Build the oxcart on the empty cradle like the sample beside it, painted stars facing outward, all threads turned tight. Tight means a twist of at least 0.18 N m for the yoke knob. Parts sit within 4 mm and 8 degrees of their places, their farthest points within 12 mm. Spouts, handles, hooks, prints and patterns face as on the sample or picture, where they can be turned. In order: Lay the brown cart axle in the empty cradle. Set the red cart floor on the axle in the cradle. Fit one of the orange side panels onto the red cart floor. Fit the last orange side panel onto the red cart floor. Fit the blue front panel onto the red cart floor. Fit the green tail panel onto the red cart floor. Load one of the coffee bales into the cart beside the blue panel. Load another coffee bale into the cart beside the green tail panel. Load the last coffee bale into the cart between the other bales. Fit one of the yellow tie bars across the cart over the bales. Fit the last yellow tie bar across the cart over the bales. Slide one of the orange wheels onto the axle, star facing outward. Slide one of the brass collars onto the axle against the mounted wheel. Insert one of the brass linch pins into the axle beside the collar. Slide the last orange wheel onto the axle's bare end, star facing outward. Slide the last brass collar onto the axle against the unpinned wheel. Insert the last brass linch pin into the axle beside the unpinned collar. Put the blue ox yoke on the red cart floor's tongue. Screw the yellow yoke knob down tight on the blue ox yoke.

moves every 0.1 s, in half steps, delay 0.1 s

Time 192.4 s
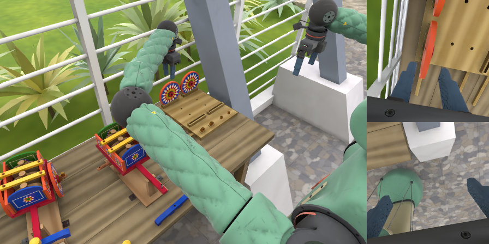C543 R617636475500600500574500568110e734627474 L482668513500600500568500426034e464614387

hold
hold
L500506497
L500514497
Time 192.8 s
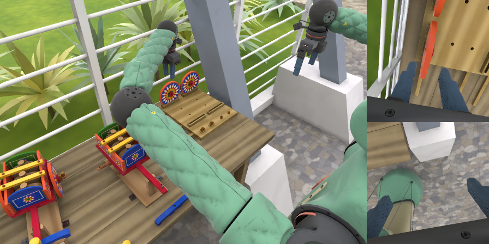C543 R618636475500600500574500568110e734627474 L482668513500600500568500426034e464614387

L498526496
L498534496
L500536497
L501530498
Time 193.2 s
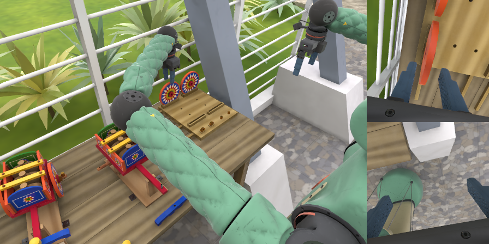C543 R618636475500600500574500568110e734627474 L482675513500600500568500427034e463617387

L500520497
L500512497
L501504496
L501500496
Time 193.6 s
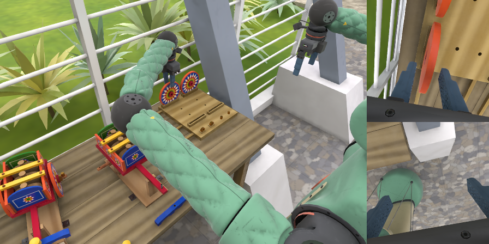C543 R618636475500600500574500568110e734627474 L482680513500600500568500426034e463620387

hold
L500498497500500500466
hold
hold
hold
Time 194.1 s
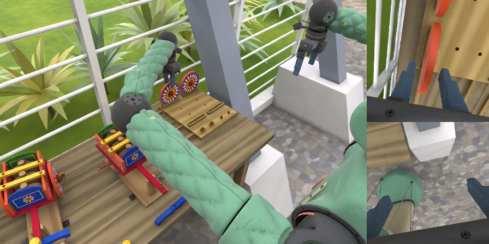C543 R618636475500600500574500568110e734627474 L482680513500600500568500426030e463620387

hold
hold
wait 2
L500478497
L500456497
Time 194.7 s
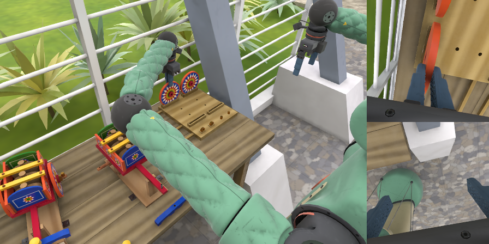C543 R618636475500600500574500568110e734627474 L482680513500600500568500426009e463620387

L501426496
L499408492500498500500
L495410472500484500500e503458490
L488432446500468500500
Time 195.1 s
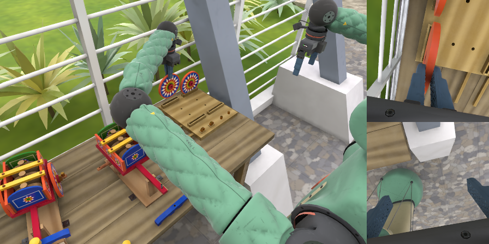C543 R618636475500600500574500568110e734627474 L482666513500600500568500427009e464613386

L480448418500452500500
L477464400500442500500
L475476393500438500500
L478482393498436499500
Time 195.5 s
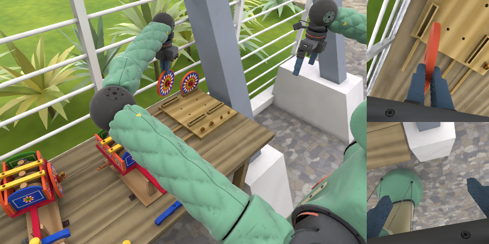C543 R617636475500600500574500568110e734627474 L479655497499600500588501453009e453604372

L479488391498436499500
L478492390500436500500e454484414
L477498391500436500500e460484414
L475500390498434499500e463490414
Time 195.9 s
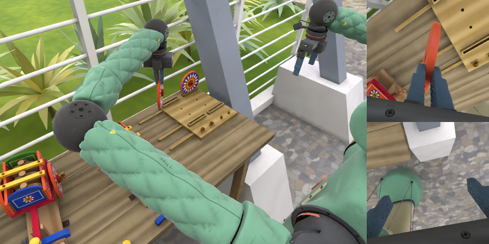C543 R618636475500600500574500568110e734627474 L474653474499600500600501500009e441599351

L476506388500434497500e464496412
L478510393500436500500e469498413
L479518398500440500500e473504420
L481530414498450499500e479510432
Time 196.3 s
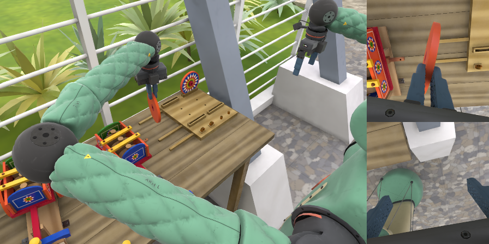C543 R617636475500600500574500568110e734627474 L469654450500600501588500548009e433596328

L488548446498468499500
L495568478500486500500
L498582493500496500500
L500578497
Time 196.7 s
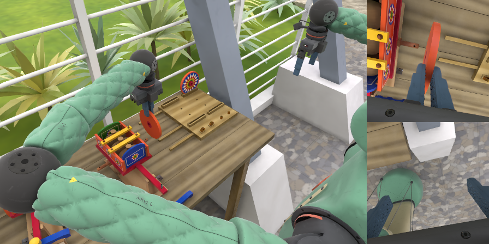C543 R618636475500600500574500568110e735627473 L466665438500600500573500568009e429600318

L500560497
L501538496e498518514
L501516496
hold
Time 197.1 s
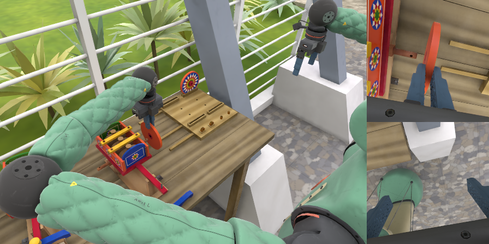C543 R617636475500600500574500568110e734627474 L466679438500600500573500568009e427606318

hold
hold
L493496489
L490496481500502500500
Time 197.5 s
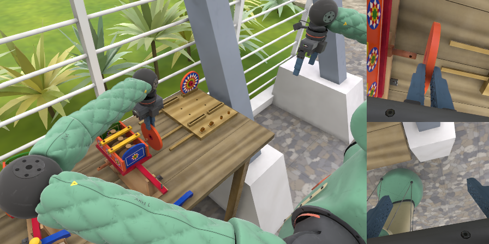C543 R618636475500600500574500568110e734627474 L466680438500600500573500568009e427606319

L490496481
L489496485
L489496488
L492498491
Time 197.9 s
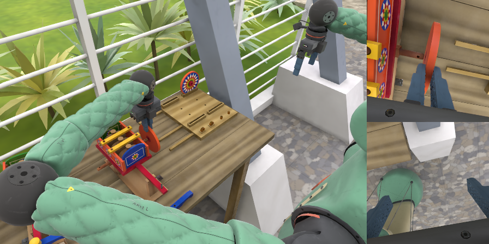C543 R617636475500600500574500568110e734627474 L464680435500600500574500568009e426606315

hold
L500496494
hold
hold
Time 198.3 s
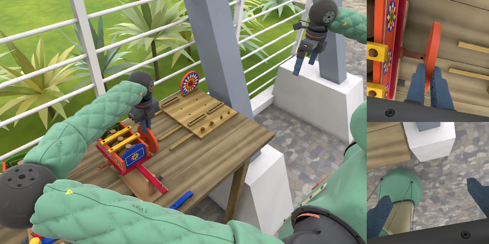C543 R618636475500600500574500568110e734627473 L463680434500600500574500568009e426607314

L495496493
L489494488
L483494480
L477496475
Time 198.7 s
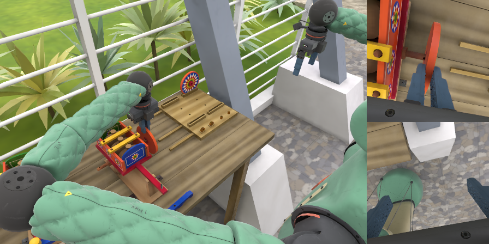C543 R618636475500600500574500568110e734627474 L461680433500600500574500568009e426607312

L480496478
L486494486
L494494492
L497496495500500500510
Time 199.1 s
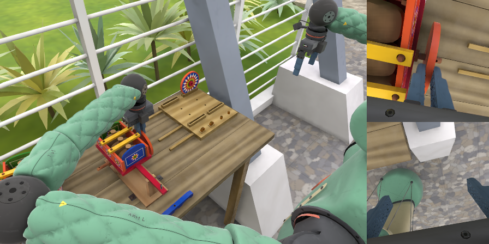C543 R617636475500600500574500568110e734627473 L457679429500600500574500568009e425608308

L498496496500500500506
hold
hold
hold
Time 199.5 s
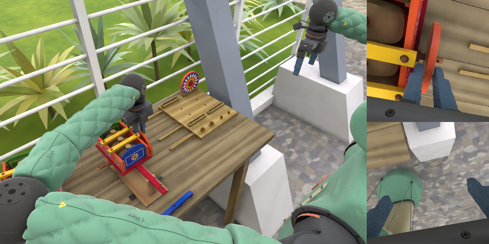C543 R618636475500600500574500568110e735627473 L457679429500600500574500568015e425608307

hold
L500484497
L500466497
L500442497e508474506
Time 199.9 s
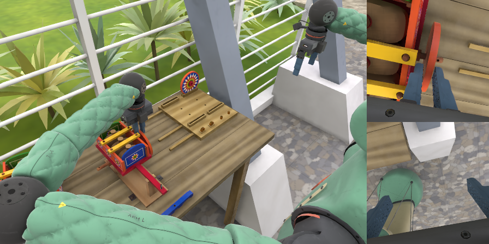C543 R617636475500600500574500568110e734627473 L457677429500600500574500568015e425607307

L504426498
L524432509498500499500
L546456523497500497500
L571482537495500496500
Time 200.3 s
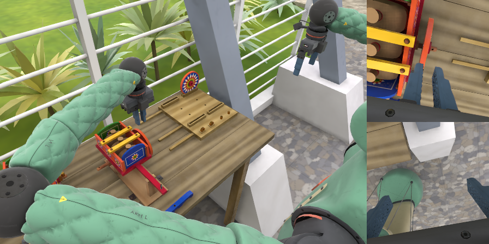C543 R618636475500600500574500567110e735627473 L460664431501600499574500568015e427601308

L586502547494500495531e520492591
L594516550492500494500e524498599
L595524549492500494500e525508597
L590530545495500493500e526516593
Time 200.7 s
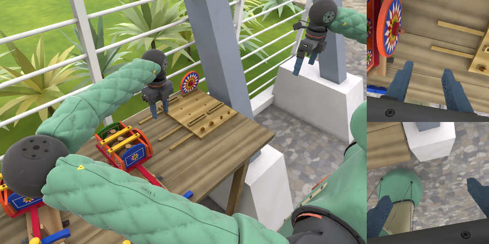C543 R618636475500600500574500568110e734627474 L479665441505600494573501568046e431598324

L590534545495500493500e529520595
L588538545495500493500e531524594
L588544545495500493500
L586550544495500493500
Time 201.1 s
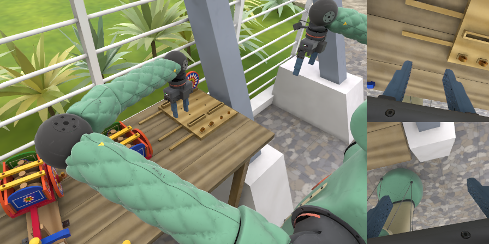C543 R617636475500600500574500568110e734627474 L499674452509599490574500568046e437601343

L583554541494500495500
L573560535495500496500
L556562529498500496500
L538552517498500496500
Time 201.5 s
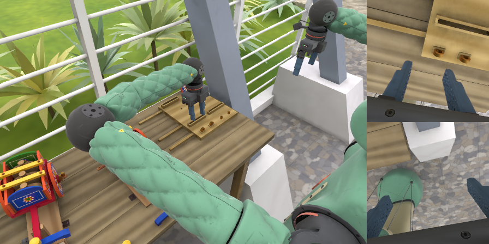C543 R618636475500600500574500568110e734627474 L516687461513598485574501568046e444608361

L516534506
L506516500
hold
hold
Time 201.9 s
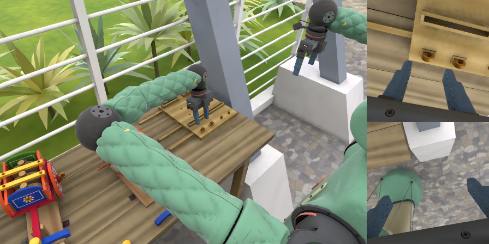C543 R617636475500600500574500568110e734627474 L520694463514598484573500568046e447613366

hold
L498506499
L498516499
L498528499500498500500e507516514
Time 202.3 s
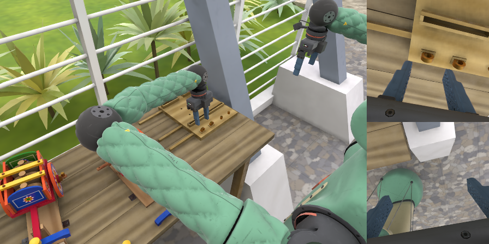C543 R618636475500600500574500568110e734627474 L520695463514598485574500568046e447614366

L500536497
L500534497
L500528497
L500518497
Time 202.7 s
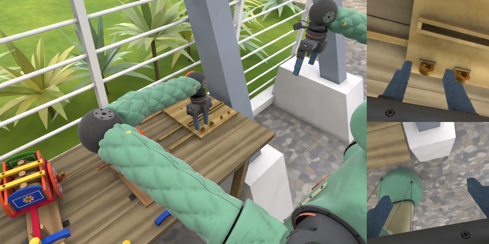C543 R618636475500600500574500568110e734627474 L520703464514598484573500568046e447617368

L500512497
L500506497
hold
L500498497
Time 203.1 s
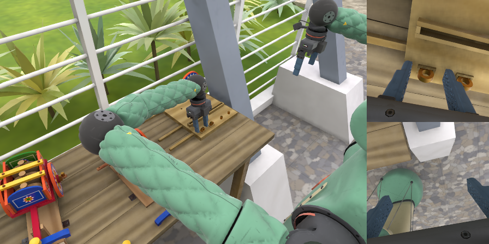C543 R618636475500600500574500568110e734627474 L520706464514598484573500568046e447619368

L500498497500500500460
L500498497500500500460
L500496497502500501460
L500496497502500501475
hold
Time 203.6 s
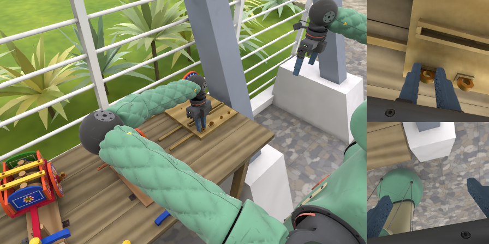C543 R617636475500600500574500568110e734627474 L519706463514598485573500568021e447619368

hold
hold
hold
L500480497
L497462495501502498500
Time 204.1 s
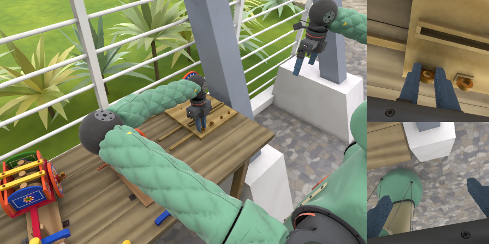C543 R618636475500600500574500568110e734627474 L520706463514598485573500568021e447619368

L479448488501518498500
L460444476500534500500
L445448469500548500500
L435456466500556500500
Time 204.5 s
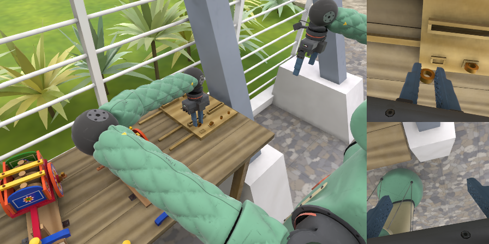C543 R618636475500600500574500568110e734627474 L514695460511598483584500554021e445615364

L432466466499558502500
L430470465499560502500
L432474463500560500500e483492467
L433476465500560500500
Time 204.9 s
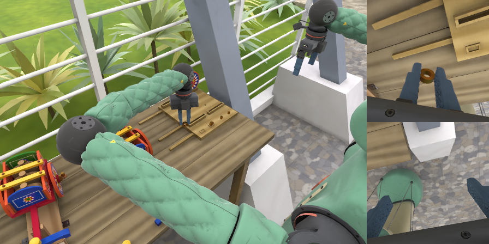C543 R618636475500600500574500568110e734627474 L498688453503598480599500512021e440612355

L433478467500560500500
L433484467500558500500
L432484466500560500500
L433486467500558500500
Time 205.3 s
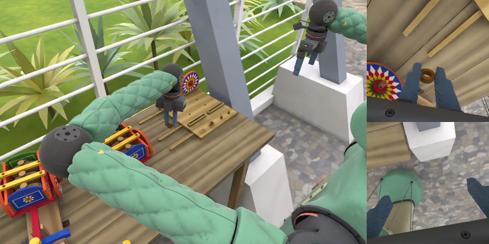C543 R618636475500600500574500568110e734627474 L483685446494598481594500467021e435610344

L435492469500556500500e485498461
L441498471500554500500e485502461
L456502478500540503500
L473508485500522503500
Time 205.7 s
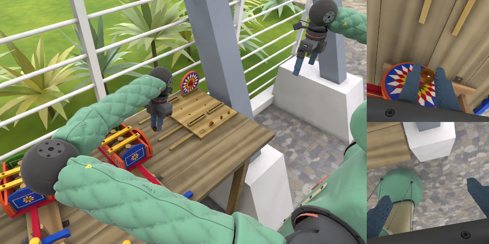C543 R618636475500600500574500568110e734627474 L470684440486598485573500432021e430610333

L490506494500510500500
hold
hold
hold
L498510493
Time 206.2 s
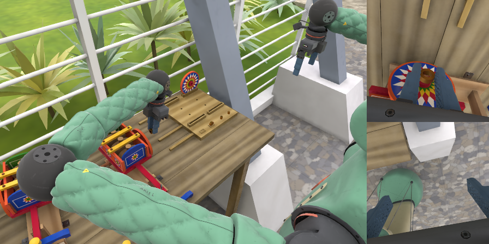C543 R618636475500600500574500568110e734627474 L468685439485598486568500427021e429611330

L495524490
L490534487
L486532486
L487520484
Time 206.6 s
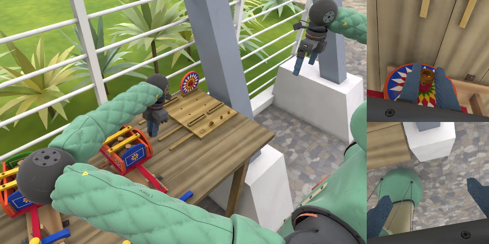C543 R617636475500600500574500568110e734627474 L466690438485598486568500427021e429614329

L490502487
L491496489
L492496491
hold
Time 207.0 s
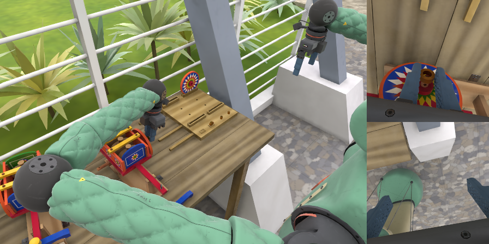C543 R618636475500600500574500568110e734627474 L464693435485598486568500427021e427615327

hold
hold
hold
hold
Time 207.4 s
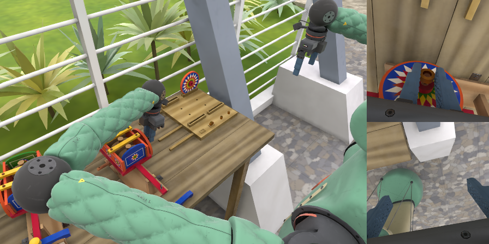C543 R618636475500600500574500568110e734627474 L463693435485598486568500427021e427615326

L491496489
L483498483
L483498480
L486498483
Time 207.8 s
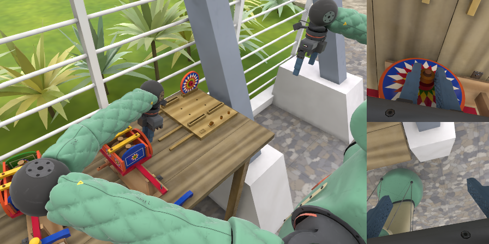C543 R618636475500600500574500568110e734627474 L462693433485598486568500427021e427615324

L491496489
L495498493500500500512
L498498496
hold
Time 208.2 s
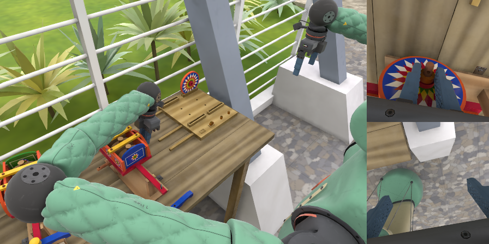C543 R618636475500600500574500568110e734627473 L459693431485598486568500427021e426616321

hold
hold
hold
hold
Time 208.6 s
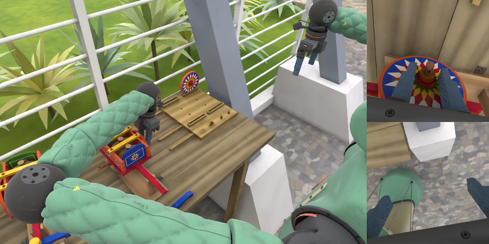C543 R617636475500600500574500568110e734627474 L459693431485598486568500427033e426616321

L503486500
L506472502
L504450501e507478511
L501432498e508468506
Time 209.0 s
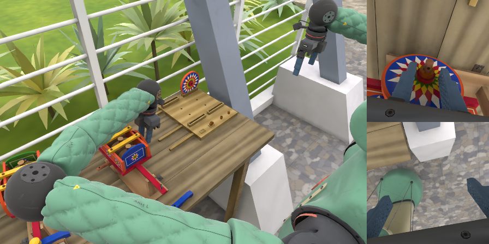C543 R617636475500600500574500568110e734627474 L460689432485598486568500427033e426615322

L500420497e507466501
L504422498e509470508
L522434511501500498500
L543448526503500497500
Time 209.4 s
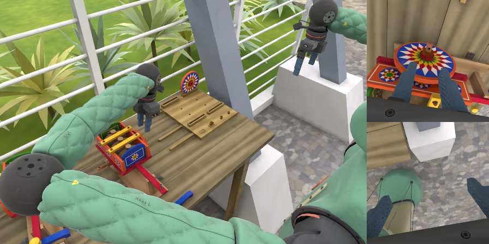C543 R618636475500600500574500568110e734627474 L461673432485598486568500427033e428606320

L567470541503500497500
L585488551504500495503
L595500554504500495500e528500584
L592508552504500495500e531502584
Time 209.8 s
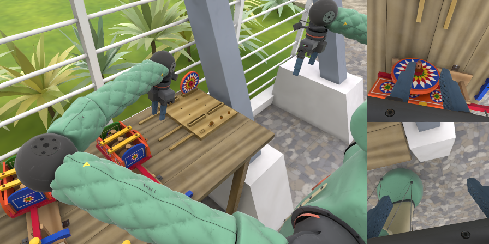C543 R618636475500600500574500568110e734627474 L477668442488599489568500427036e431604331

L592512552507500495500e531510581
L591516553507500495500e534516584
L590520552505500494500e535520582
L593524555505500494500e541522587
